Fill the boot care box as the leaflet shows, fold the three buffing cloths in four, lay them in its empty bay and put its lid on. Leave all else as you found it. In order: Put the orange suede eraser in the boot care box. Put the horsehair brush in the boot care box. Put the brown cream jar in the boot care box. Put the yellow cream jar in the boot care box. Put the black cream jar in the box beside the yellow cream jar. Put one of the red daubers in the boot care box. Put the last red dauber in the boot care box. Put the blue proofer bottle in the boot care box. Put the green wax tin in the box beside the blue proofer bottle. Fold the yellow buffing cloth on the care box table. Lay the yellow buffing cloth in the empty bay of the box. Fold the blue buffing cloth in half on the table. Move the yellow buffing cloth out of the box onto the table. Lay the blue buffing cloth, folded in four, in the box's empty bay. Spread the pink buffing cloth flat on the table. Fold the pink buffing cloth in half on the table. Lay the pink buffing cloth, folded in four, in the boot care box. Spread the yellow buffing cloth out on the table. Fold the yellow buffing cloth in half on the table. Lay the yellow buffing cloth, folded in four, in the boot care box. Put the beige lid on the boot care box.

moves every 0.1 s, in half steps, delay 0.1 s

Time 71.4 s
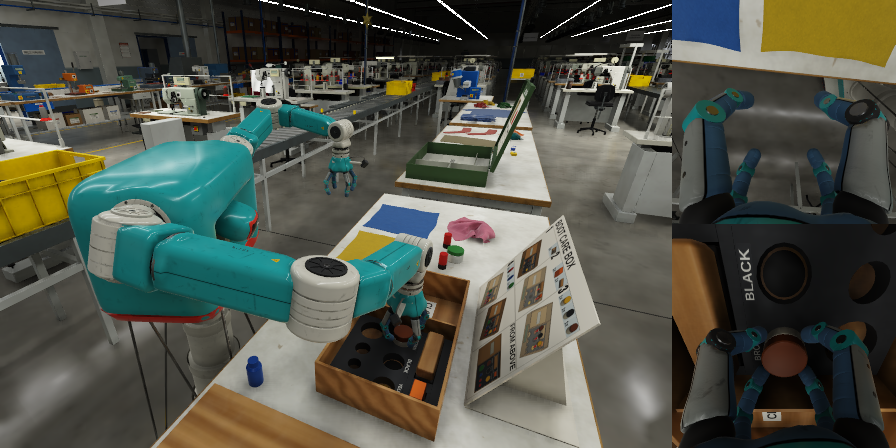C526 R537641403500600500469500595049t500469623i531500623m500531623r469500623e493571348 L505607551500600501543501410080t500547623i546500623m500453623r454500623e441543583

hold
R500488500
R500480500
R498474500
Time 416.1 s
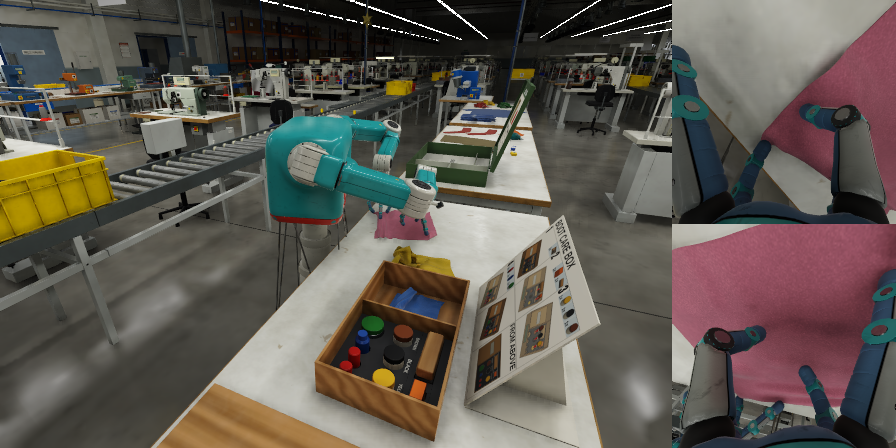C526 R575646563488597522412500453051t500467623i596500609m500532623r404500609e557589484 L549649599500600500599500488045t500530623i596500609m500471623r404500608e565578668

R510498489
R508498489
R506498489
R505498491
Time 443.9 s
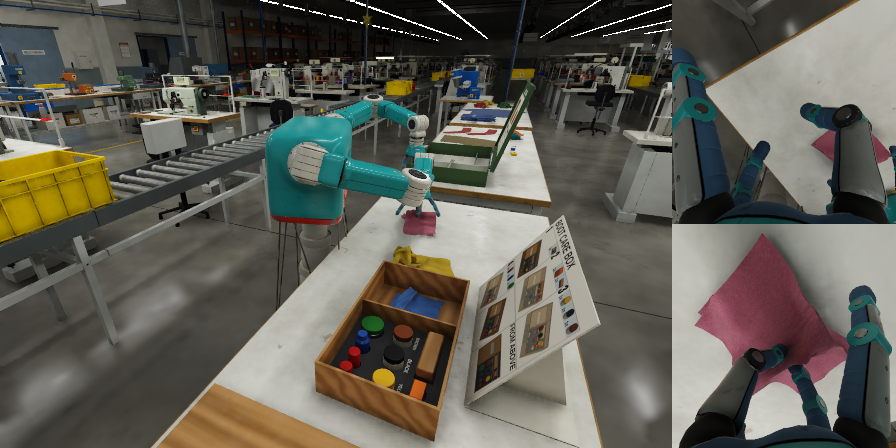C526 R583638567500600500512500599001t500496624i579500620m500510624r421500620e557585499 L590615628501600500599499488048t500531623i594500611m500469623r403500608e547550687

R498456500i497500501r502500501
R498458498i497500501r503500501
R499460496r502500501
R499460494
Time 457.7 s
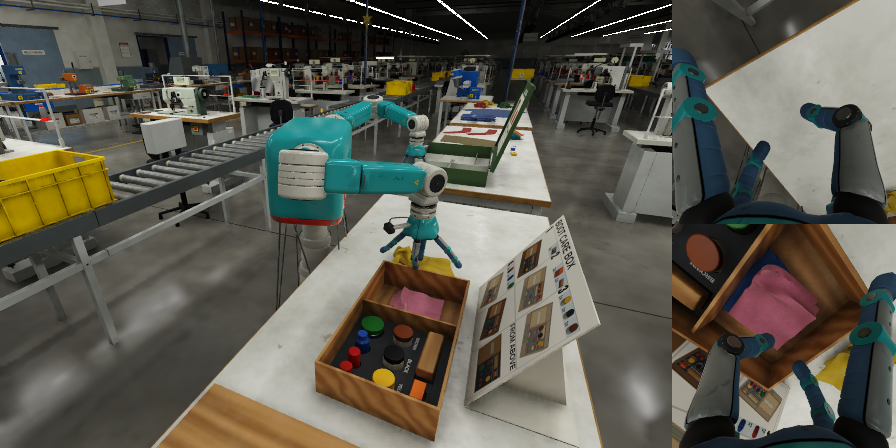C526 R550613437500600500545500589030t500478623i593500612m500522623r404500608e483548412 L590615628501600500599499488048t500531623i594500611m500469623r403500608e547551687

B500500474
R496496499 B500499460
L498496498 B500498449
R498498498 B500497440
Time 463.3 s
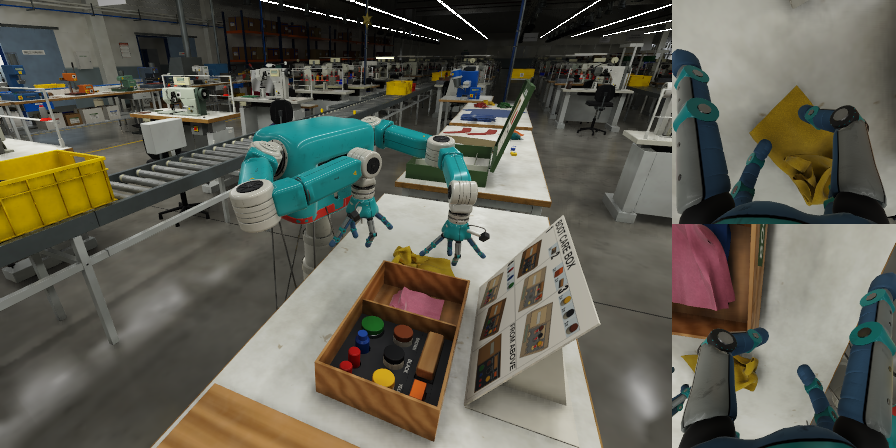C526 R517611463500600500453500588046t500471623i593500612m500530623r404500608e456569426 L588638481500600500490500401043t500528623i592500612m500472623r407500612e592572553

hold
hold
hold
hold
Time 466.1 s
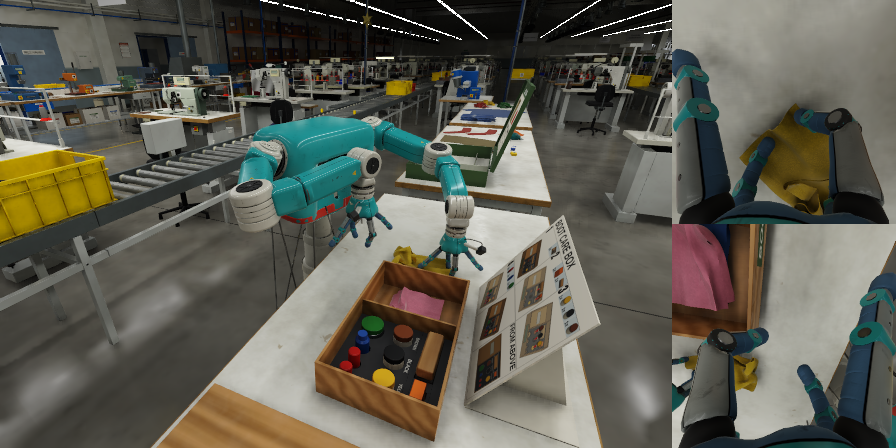C526 R517611463500600500453500588046t500471623i593500612m500530623r404500608e456569426 L588649481501600500490500401031t500522623i592500612m500478623r407500612e590578552

Lt500496500m500504500
Lt500496500m500504500
Lt500496500m500504500
Lt500496500m500504500
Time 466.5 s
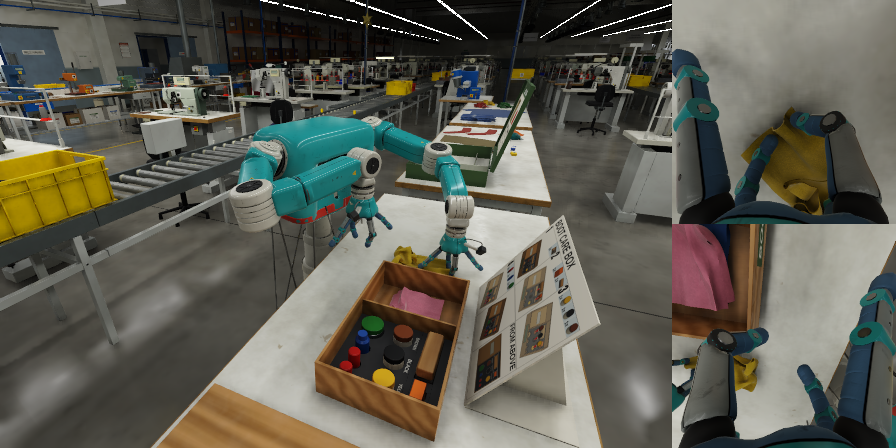C526 R517611463500600500453500588046t500471623i593500612m500530623r404500608e456569426 L588649481501600500490500401021t500517623i592500612m500482623r407500612e590578552

Lt500496500m500504500
Lt500496500m500504500
Lt500496500m500504500
Lt500496500m500504500
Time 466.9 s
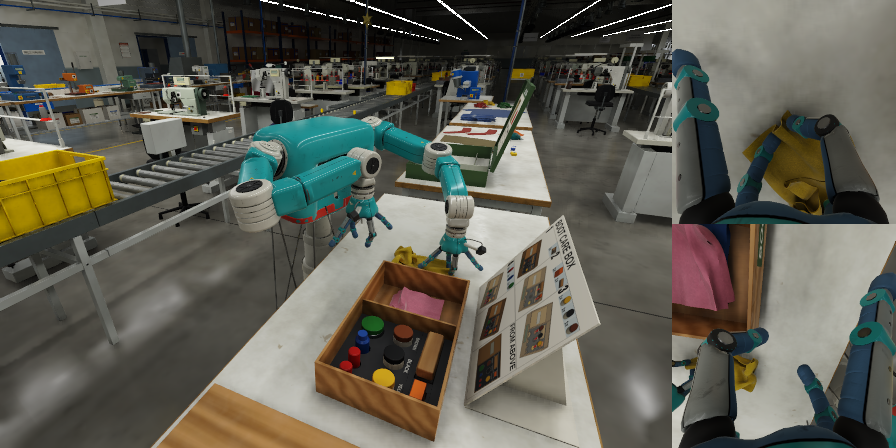C526 R517611463500600500453500588046t500471623i593500612m500530623r404500608e456569426 L588649481501600500490500401012t500512623i592500612m500487623r407500611e590578552

Lt500496501m500504501
Lt500496500m500504500
Lt500495500m500506500
Lt500496498m500505498
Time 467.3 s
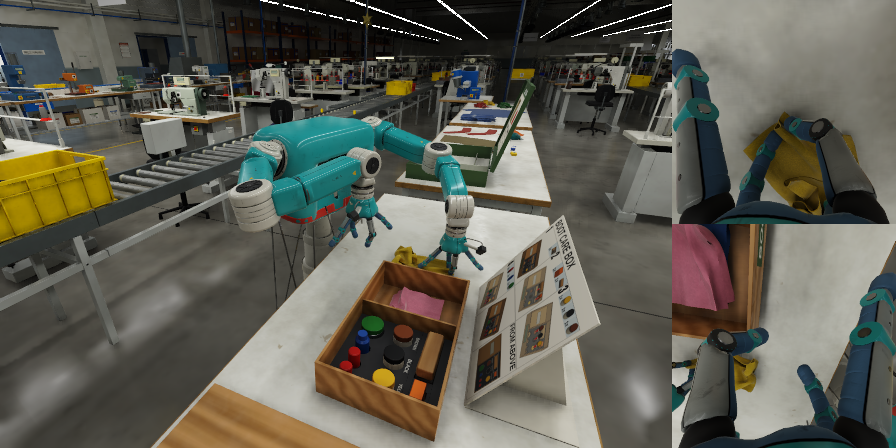C526 R517611463500600500453500588046t500471623i593500612m500530623r404500608e456569426 L588649481501600499490500401007t500509624i592500612m500489624r407500611e590578552

Lt500491495i503500498m500512494r498500498
Lt500486492i499500500m500519489r501500501
Lt500485492i496500503m500520488r504500503
Li495500504r505500504
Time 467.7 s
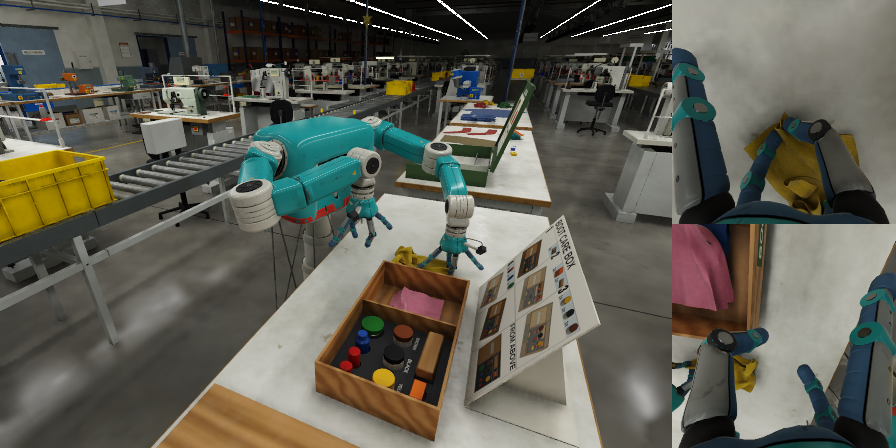C526 R517611463500600500453500588046t500471623i593500612m500530623r404500608e456569426 L588649481501600500490500401002t500507623i593500612m500491623r408500612e590578552

Lt500489494i495500504r505500504
Li494500504r505500503
Lr503500502
Li496500503r502500501
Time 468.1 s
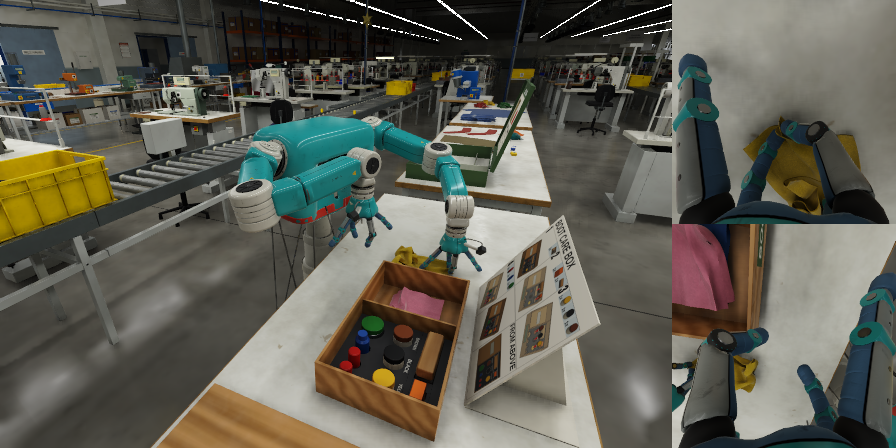C526 R517611463500600500453500588046t500471623i593500612m500530623r404500608e456569426 L588649481501600499490500401000t500505623i586500617m500492623r414500617e590578552

Li495500503r504500502
Li496500502
L500498502i499500500r504500502
L499492504i499500500r505500502
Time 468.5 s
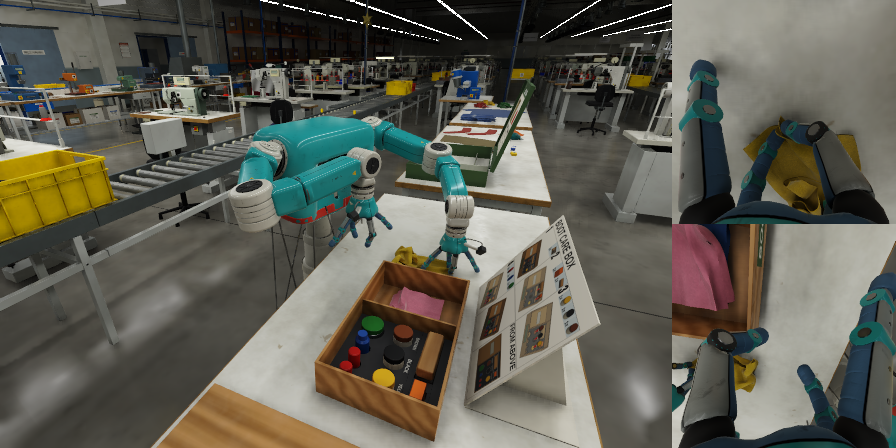C526 R517611463500600500453500588046t500471623i593500612m500530623r404500608e456569426 L588649481501600499490500401000t500505623i580500620m500492623r418500619e590578552

L501482508500502500500i497500501
L503474510i496500502r505500502
L504468513502502500500i496500502
L504466513i497500502
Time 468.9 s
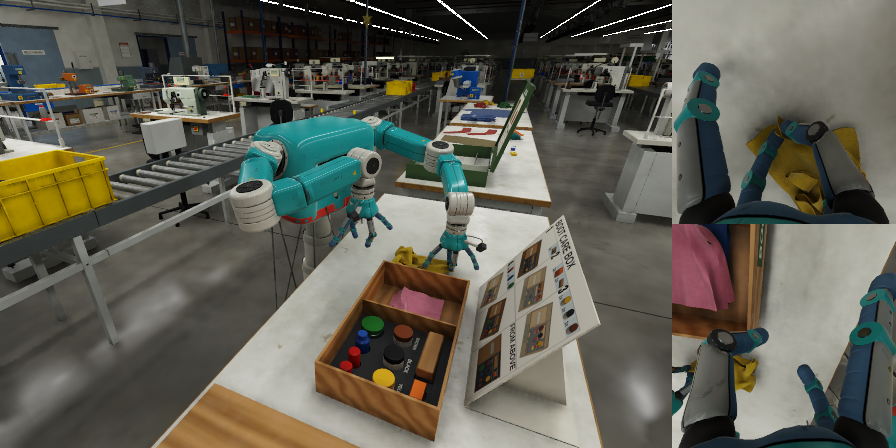C526 R517611463500600500453500588046t500471623i593500612m500530623r404500608e456569426 L589646482500600499489500401000t500505623i579500620m500492623r423500621e592576554

L504464515500504500500
L504466517
R498498502 L505468521500504502500
L507468523502504502500i501500499
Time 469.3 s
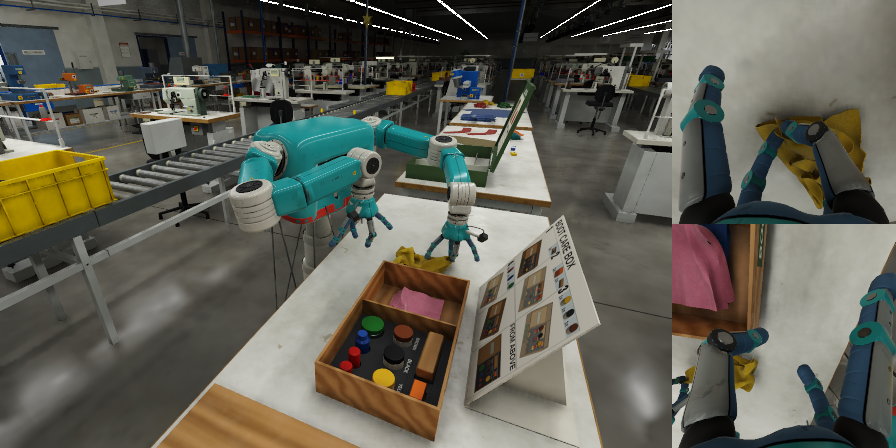C526 R517611463500600500453500588046t500471623i593500612m500530623r404500608e456569426 L590639485500600500487500401000t500505623i576500622m500492623r424500621e595572557

L508468527502506500500
L511470534500508500500i501500499
L513470538500510500500i499500500
L512472542500510500500
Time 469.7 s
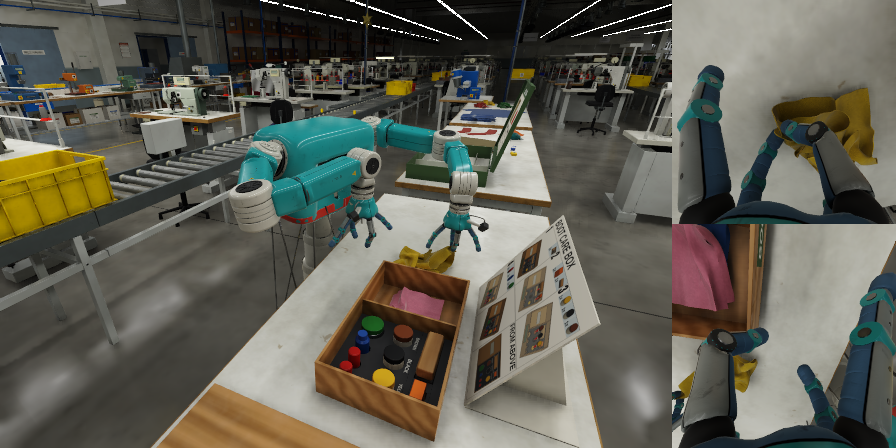C526 R517611463500600500453500588046t500471623i593500612m500530623r404500608e456569426 L592633491500600501482501402000t500505623i576500621m500492623r424500621e600568562

L514474542500508500500
L516480545500508500500
L516486547500510500500
L515492549500512500500
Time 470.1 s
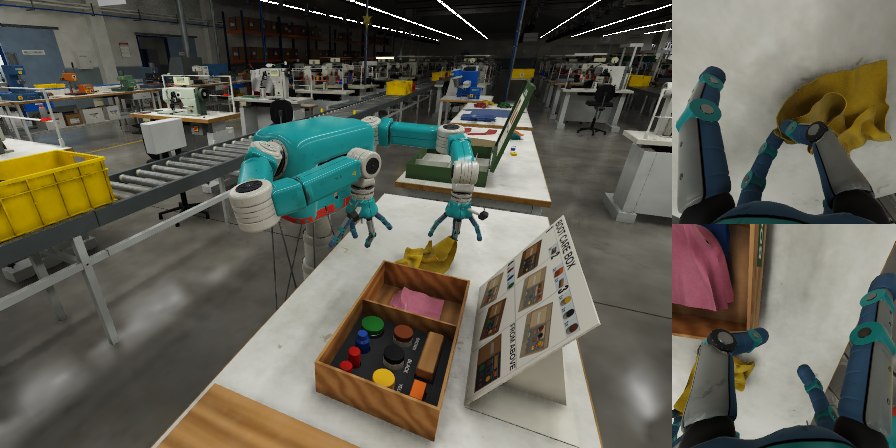C526 R517611463500600500453500588046t500471623i593500612m500530623r404500608e456569426 L596628501500600500474500403000t500505623i575500622m500492623r424500621e607564574

L516498547502512500500
L518504547502512500500
L518506547500512500500
L518508547500512500500
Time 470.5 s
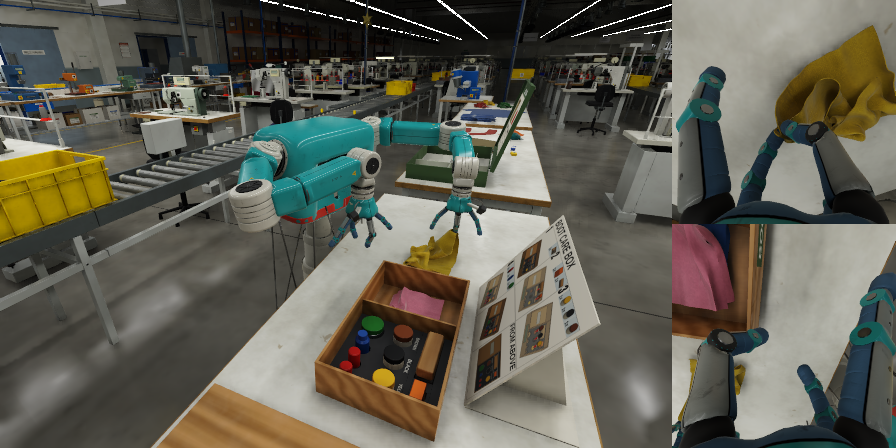C526 R517611463500600500453500588046t500471623i593500612m500530623r404500608e456569426 L600628510500600501467501406000t500505623i575500622m500492623r424500621e610564581

L518506545500510500500
L516506543500510500500
L513504538500510502500
L512502532500508500500
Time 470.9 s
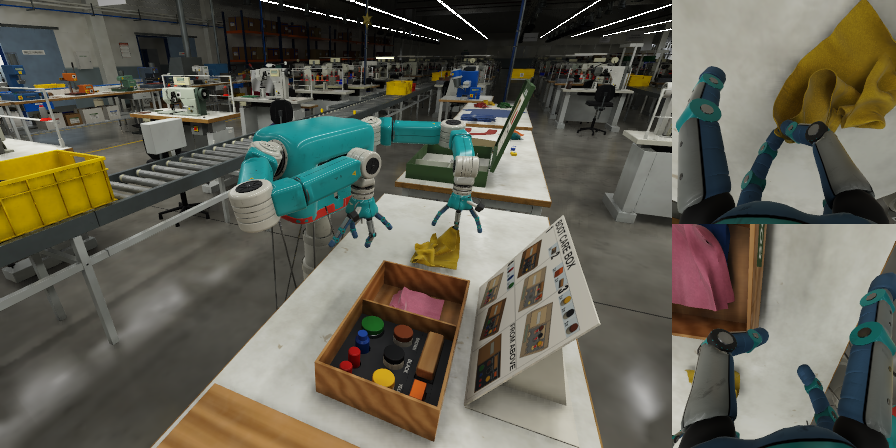C526 R517611463500600500453500588046t500471623i593500612m500530623r404500608e456569426 L604630521500600500458500409000t500505623i575500622m500492623r424500621e614564593

L507502523500506500500
L506502517
hold
L501496504
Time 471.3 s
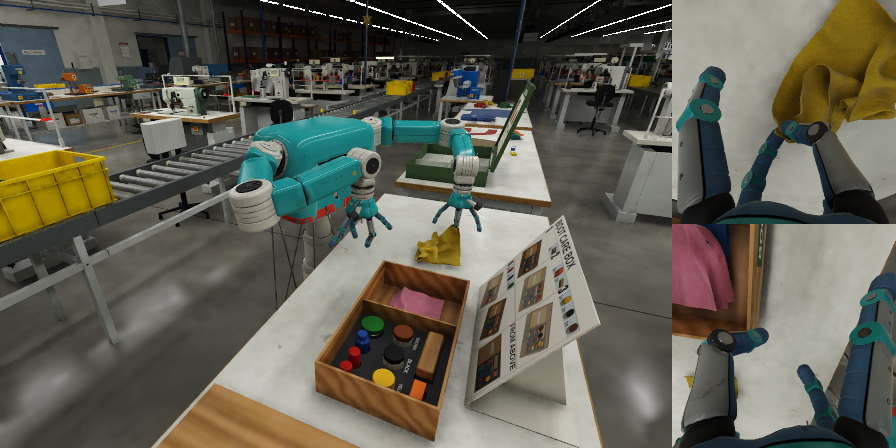C526 R517611463500600500453500588046t500471623i593500612m500530623r404500608e456569426 L606631525500600500455500411000t500505623i575500622m500492623r424500621e614564596

hold
hold
hold
L498498498500502500500
R500498502 B500500503
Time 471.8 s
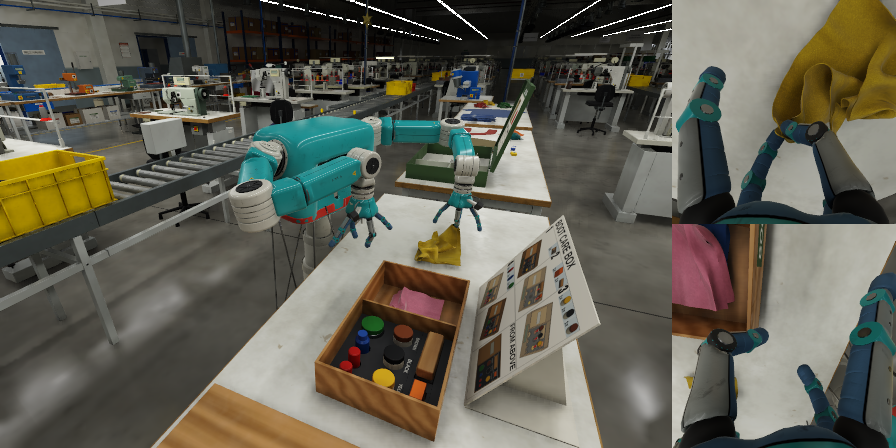C526 R517611463500600500453500588046t500471623i593500612m500530623r404500608e456569426 L606631525500600500455500411000t500505623i575500622m500492623r424500621e614564596

R504498503500498500500 L496498497 B500500506
R508496503 L497496495 B500500510
R507496505500498500500 L497496494500502500500 B500500513
R507498507500496500500 L495496491 B500501515
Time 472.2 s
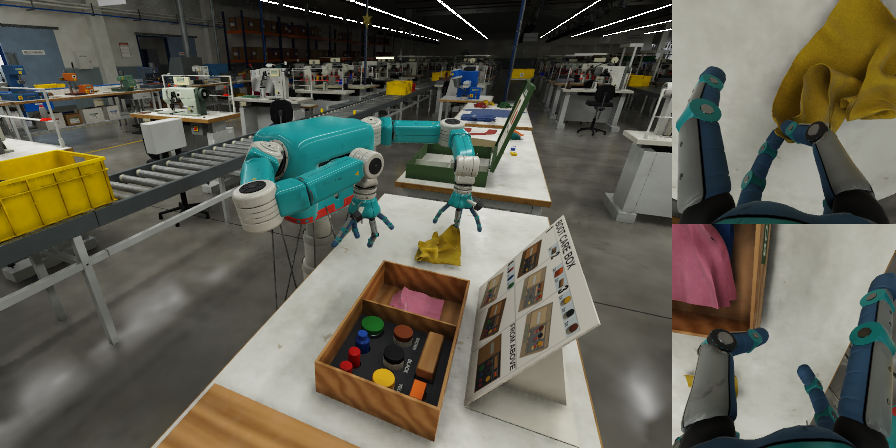C526 R519611463500600500451500587046t500471623i593500612m500530623r404500608e458569426 L606631526499600501455500411000t500505623i575500622m500492623r424500621e614564597

R507498505 L494498487500504500500 B500501517
R507496505 L492498483500506500500 B500502519
R507496507500498500500 L493496479500506500500 B500503520
R505498507 L491496475500506500500 B500504521
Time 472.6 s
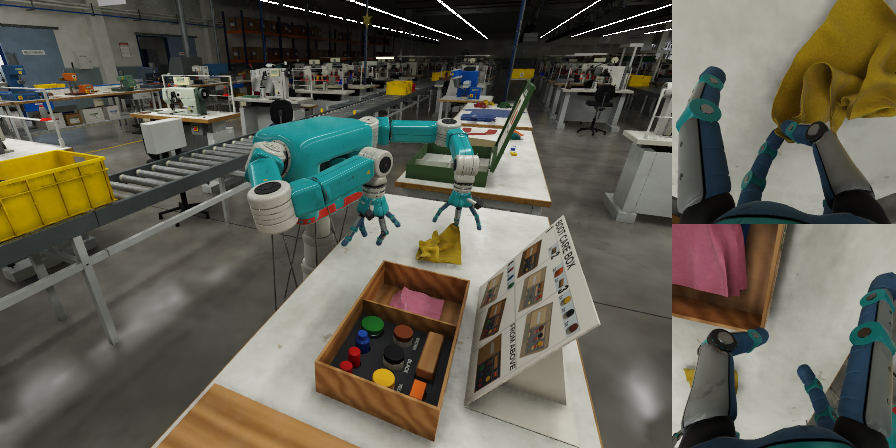C526 R526611466500600500445500583046t500471623i593500612m500530623r404500608e469570425 L607631528499600501457500410000t500505623i575500622m500492623r424500621e610565600

R503498505 L492498471500508500500 B500505522
R503498505 L492498469500508498500 B500505523
R503498506 L490496468498508498500 B500506523
R503496506 L490496468498510500500 B500507523
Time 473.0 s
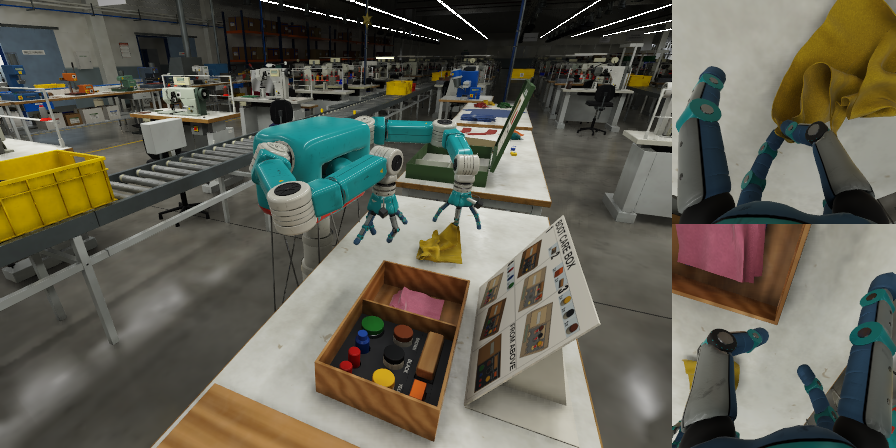C526 R532611469500600500439500580046t500471623i593500612m500530623r404500608e477570424 L607631529500600501458501409000t500505623i575500622m500492623r424500621e607566601

R501496506 L491498466500510500500 B499508522
L491498464500508500500 B499510521
R497498504 L487496466500508500500 B499510523
R501498506 L490496470500508500500 B499511521
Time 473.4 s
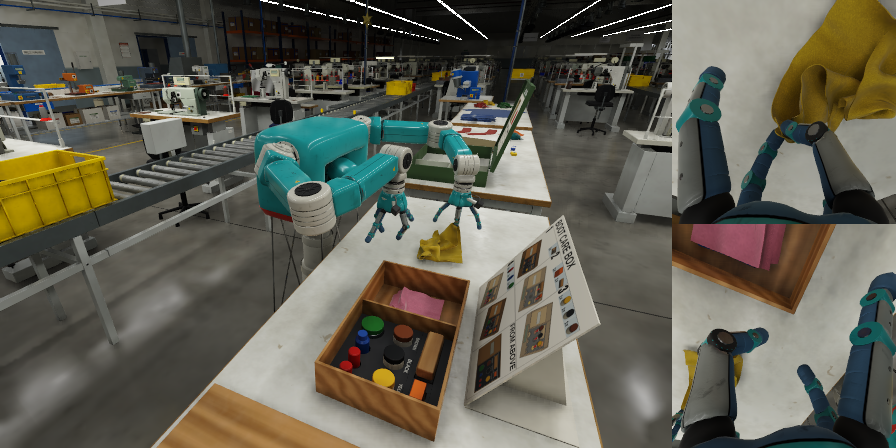C526 R540611473500600500433500575046t500471623i593500612m500530623r404500608e490570423 L607631529500600501458500409000t500505623i575500622m500492623r424500621e602567601

L492498469500508500500 B499512519
L490496468500508500500 B499513518
R494496501 L490496472498508500500 B499514516
L491496477498508500500 B499515515
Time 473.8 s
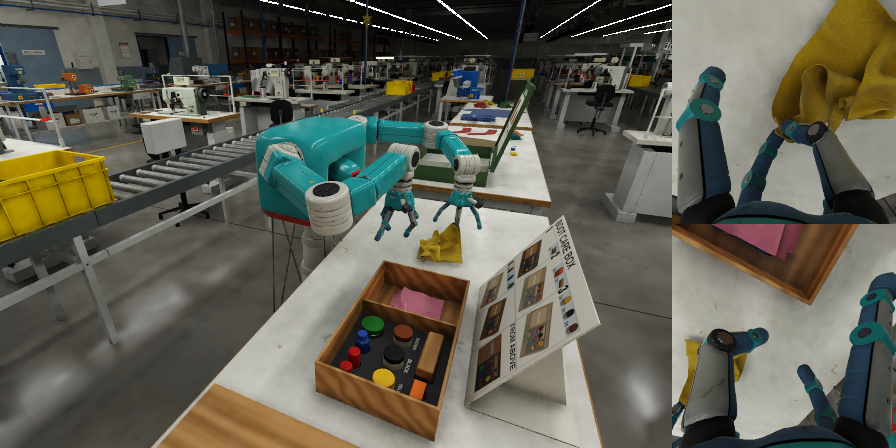C526 R544611476500600500430500571046t500471623i593500612m500530623r404500608e496570423 L607631529499600501458500409000t500505623i575500622m500492623r424500621e599567600

R496498501500502498500 L493498479500506500500 B499516513
R494498501 L493498481500504500500 B499516510
R492498499500502500500 L494496483500504498500 B499517507
R492496499 L496496487500504498500 B500517505
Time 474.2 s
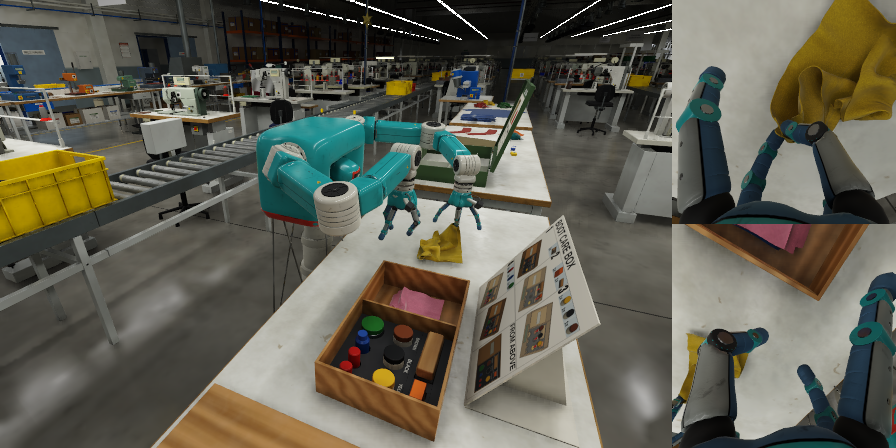C526 R546611477500600500428500569046t500471623i593500612m500530623r404500608e500570423 L607631528499600500457500410000t500505623i575500622m500492623r424500621e596567599

R492496497500502500500 L495498491500504500500
R492498497500504500500 L497498494
R492498497 L495496491500502500500
R494498497 L497496494
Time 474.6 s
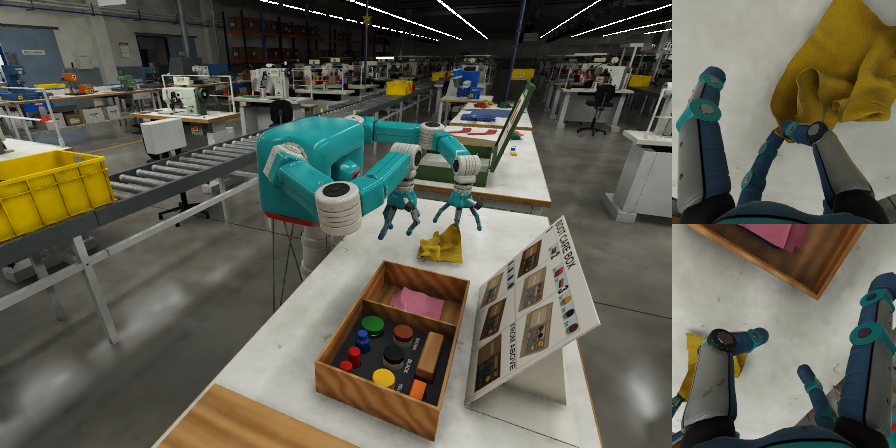C526 R545611477500600500429500570046t500471623i593500612m500530623r404500608e500570422 L606631526500600500456500410000t500505623i575500622m500492623r424500621e595568597

hold
R498496500 L500498500
hold
hold
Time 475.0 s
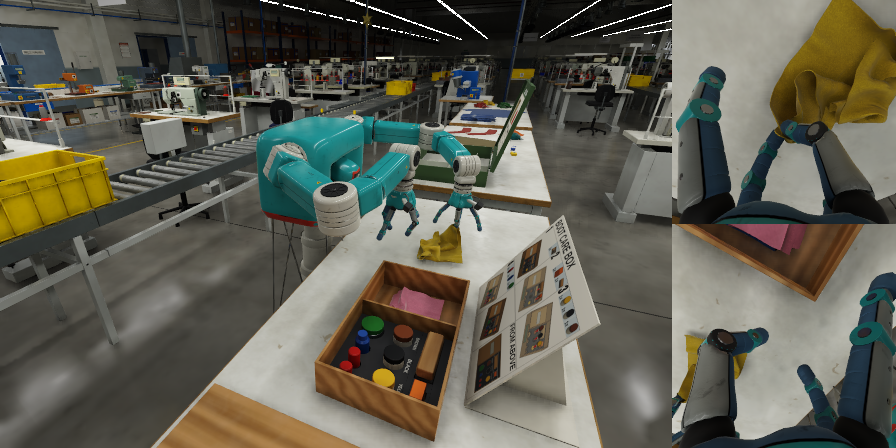C526 R545611477500600500429500570046t500471623i593500612m500530623r404500608e500570422 L606631526500600501455500411000t500505623i575500622m500492623r424500621e595568596

hold
R507498505500498500500 L500498502 B500500500
R517500508500494500500 L499500504
R529504512500490500500 L501502508
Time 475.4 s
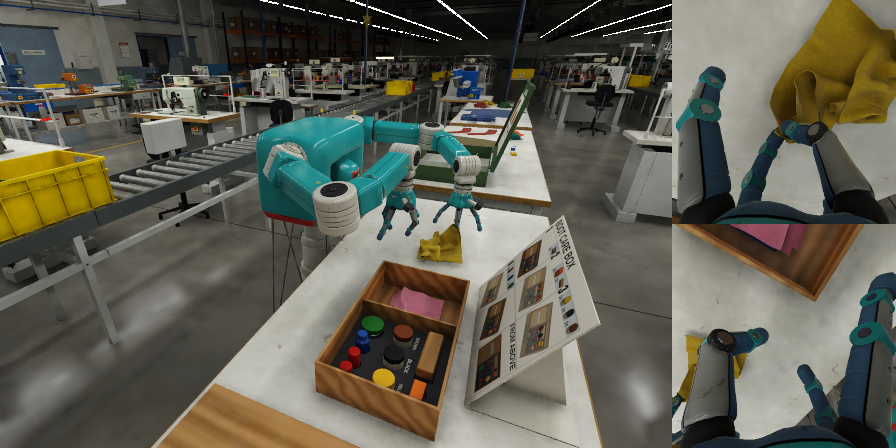C526 R545611477500600500428500570046t500471623i593500612m500530623r404500608e500570422 L606631525500600501455500411000t500505623i575500622m500492623r424500621e595568596

R542506516500488500500 L501504508
R558508522500484500500 L501504508
R565508527500480500500 L501504508
R563510527500482498500 L501506508
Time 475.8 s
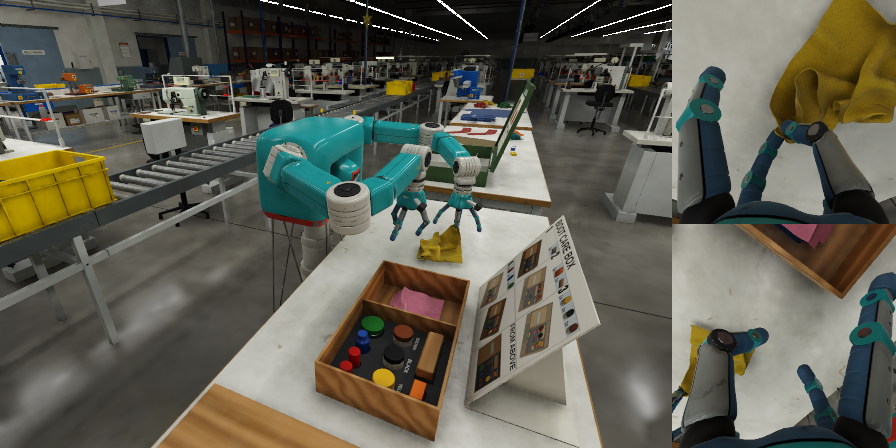C526 R557613481499600500421499561046t500471623i593500612m500530623r404500608e511572429 L607633527500600501455500411000t500505623i575500622m500492623r424500621e595568598

R557514524498484498500 L501506508
R546514520498486498500 L501504508
R538514517500490498500 L501504508
R534516517500492500500 L501504508
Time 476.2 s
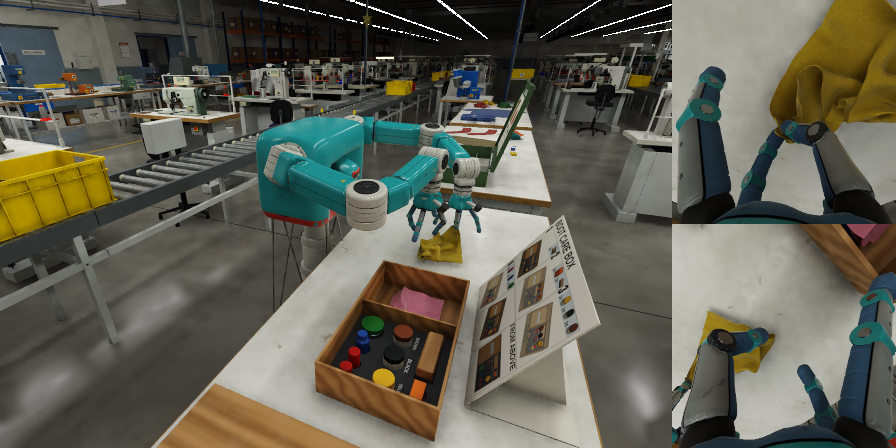C526 R568616485500600499415500552046t500471623i593500612m500530623r404500608e517573435 L607634529500600500455500411000t500505623i575500622m500492623r424500621e595569599

R534518517500492500500 L501504508
R534518517500494500500 L503504508
R532520517500494498500 L501504508
R532522517500492498500 L501506508
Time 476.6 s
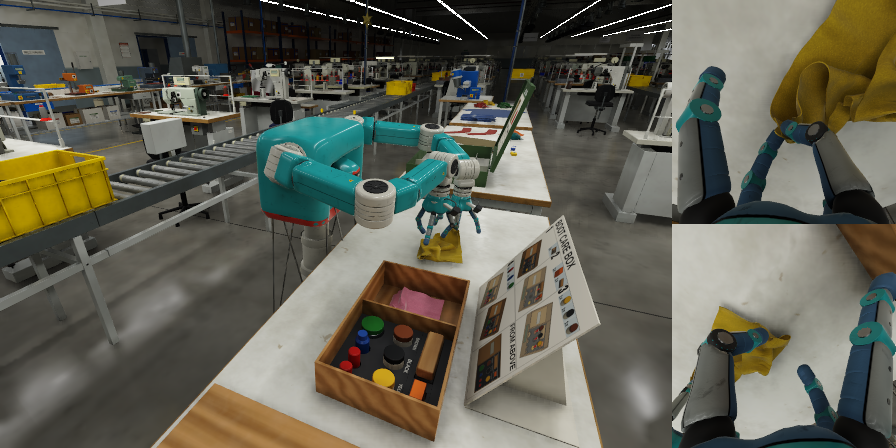C526 R576620489499600500412500548046t500471623i593500612m500530623r404500608e523575441 L608636530500600500455500411000t500505623i575500622m500492623r424500621e596570601

R530522516500492500500 L501506510
R532520517500494500500 L501504508
R532520517500494500500 L501504508
R530520516500492498500 L501504508
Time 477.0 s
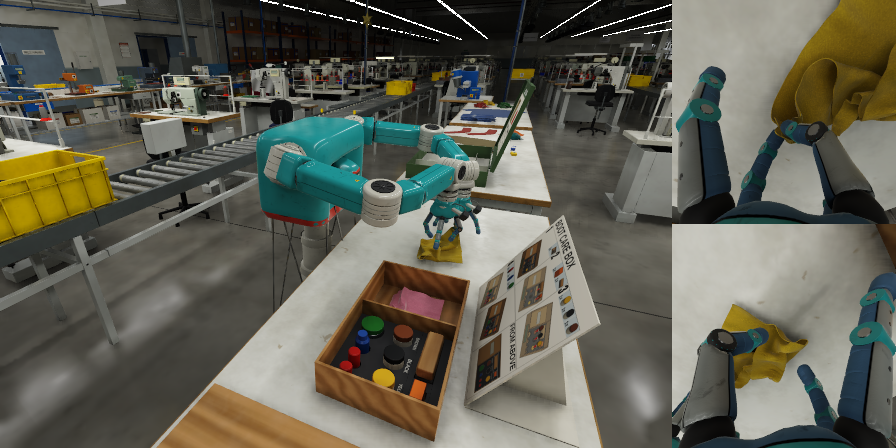C526 R583626492500600500410500543046t500471623i593500612m500530623r404500608e527577447 L609638532500600500455500411000t500505623i575500622m500492623r424500621e596571602

R530518514500492498500 L501504508
R525514511 L499502506
R515510508500498500500 L499500504
R505502505500498500500
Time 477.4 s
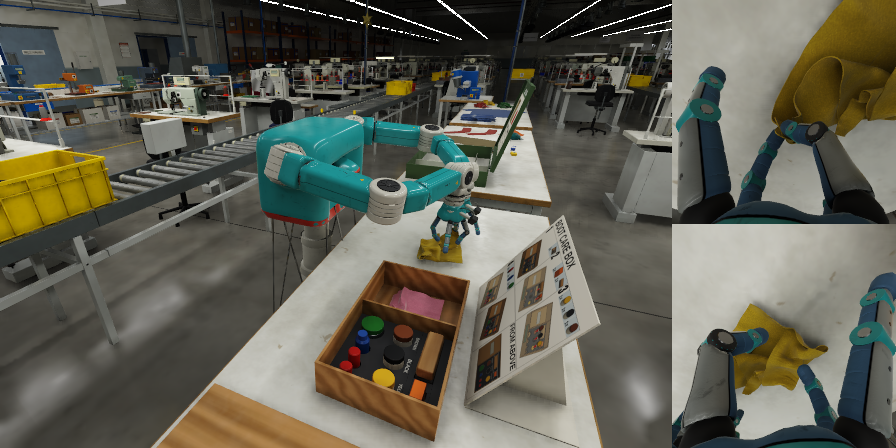C526 R590631495500600500408500538046t500471623i593500612m500530623r404500608e531579454 L609639533500600500455500411000t500505623i575500622m500492623r424500621e596571604

hold
hold
hold
R504504503500502500500t500501500m500499500
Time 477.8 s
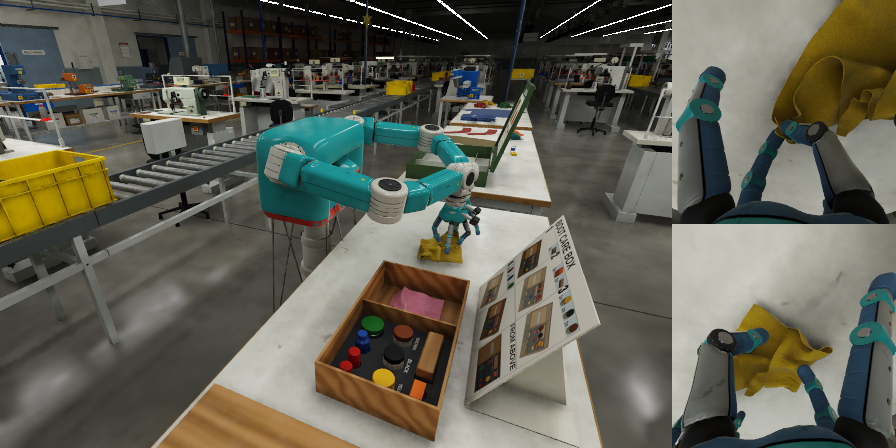C526 R591631495500600500407500537046t500471623i593500612m500530623r404500608e531578454 L609639534500600501455500411000t500505623i575500622m500492623r424500621e596571604

R508512503500504500500t500504499i503500498m500493498r501500501
R511520506500506500500t500503500i504500497m500497500r499500500
R513522508500506500500i503500497m500496499r500500501
R515524508500508500500t500506498i499500500m500492497r504500503
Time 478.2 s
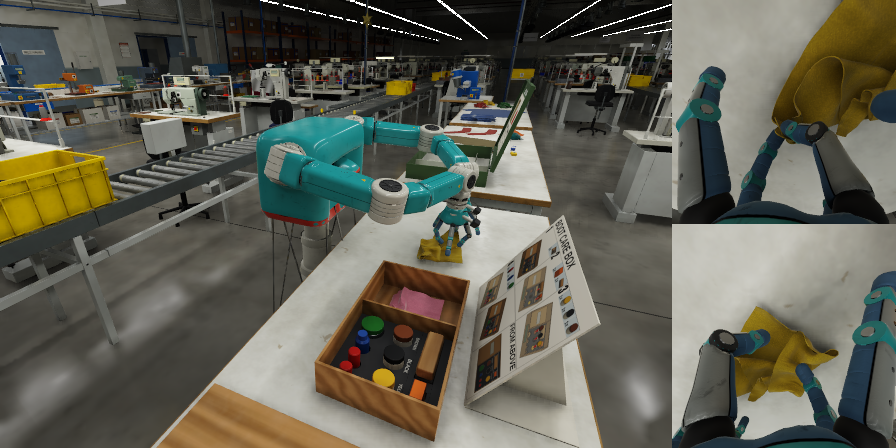C526 R593634496500600500408500540039t500473623i595500610m500526622r403500608e533580457 L609639533500600501455500411000t500505623i575500622m500492623r424500621e596571604

R515524506500508498500t500501500i501500499m500499500r501500500
R513524506500508498500t500505499i501500499m500494499r501500501
R511524506500508500500t500499501i504500496m500502502r497500498
R509520505t500504499i502500498m500494499r501500501
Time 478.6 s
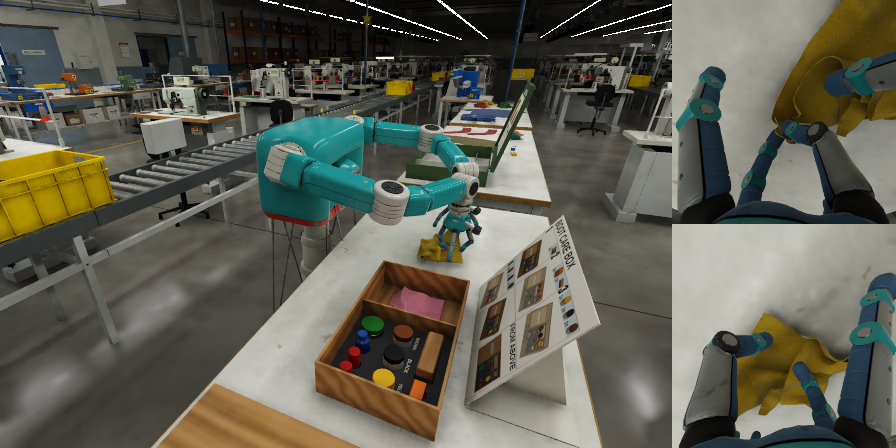C526 R596640497500600500411500546031t500477622i593500612m500522621r405500609e534583462 L609639533500600501455500411000t500505623i575500622m500492623r424500621e596571604

R506518503t500497501m500504502r499500499
R502518502
R500518500i502500498
R498514502i502500498
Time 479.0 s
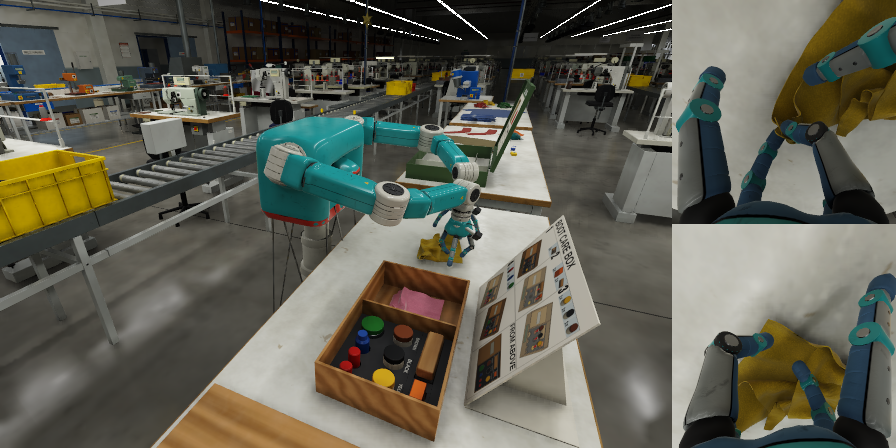C526 R598645498500600500412500547035t500475623i592500613m500524623r404500609e534585464 L609639533500600501455500411000t500505623i575500622m500492623r424500621e596571604

R498510502i502500498m500501500
R498508502
R498508500i504500497
R498508500
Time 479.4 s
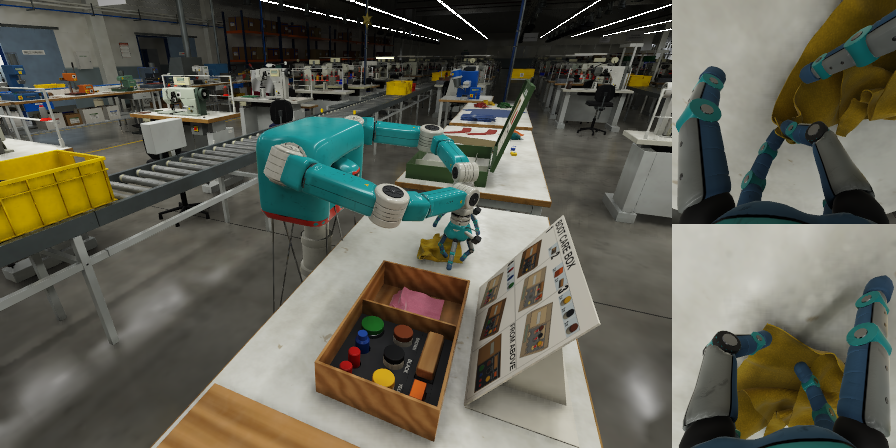C526 R598648498500600500412500547037t500475623i590500614m500525623r404500608e534587464 L609639533500600500455500411000t500505623i575500622m500492623r424500621e596571604

R500506500
Ri503500497
Ri503500497
R498498500i503500497
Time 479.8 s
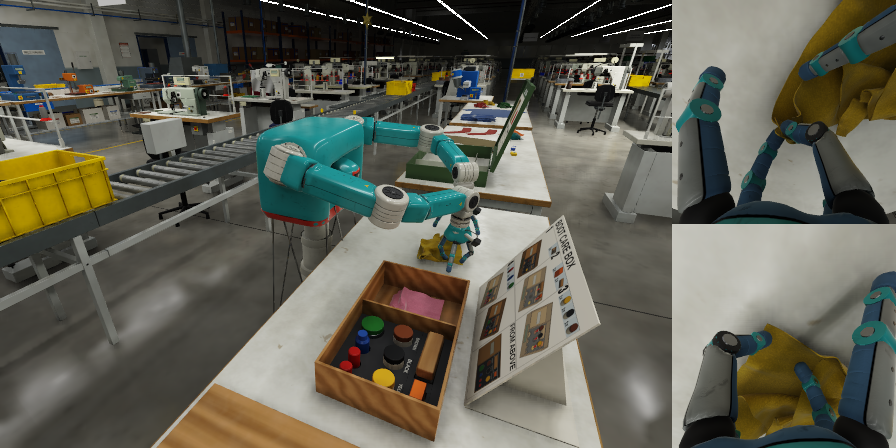C526 R598649498500600500412500547037t500475623i593500611m500525623r404500608e534587465 L609639534500600500455500411000t500505623i575500622m500492623r424500621e596571604

Ri502500498
hold
R498500502
Rt500503501i504500496m500496500
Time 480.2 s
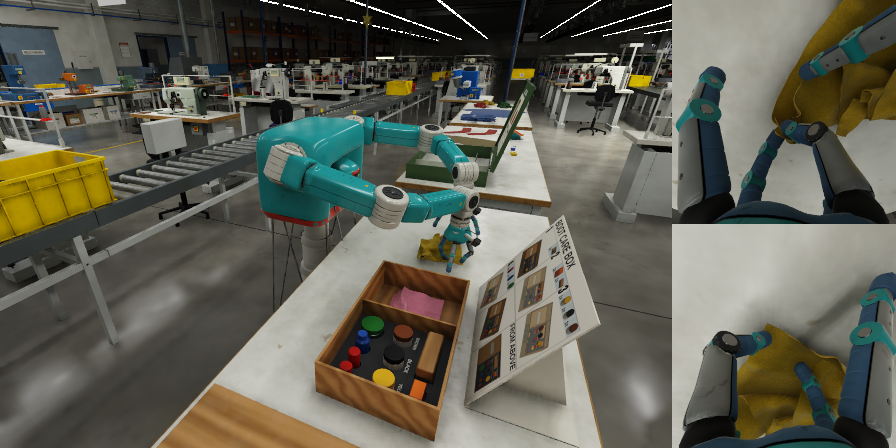C526 R598649498500600500412500547037t500475623i592500612m500525623r404500608e534587465 L609639534500600500455500411000t500505623i575500622m500492623r424500621e596571604

Rt500504500m500495500
Rt500505500
Rt500505500m500495500
R498500500t500505500m500495500
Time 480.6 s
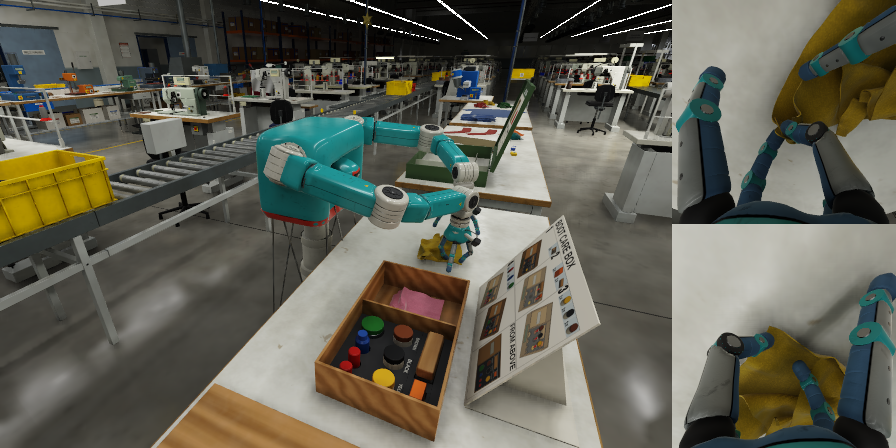C526 R598649498500600500412500547029t500479623i592500612m500521623r404500608e534587465 L609639534500600500455500411000t500505623i575500622m500492623r424500621e596571604

Rt500504500m500495500
Rt500505500m500495500
Rt500504500m500495500
Rt500504500m500495500
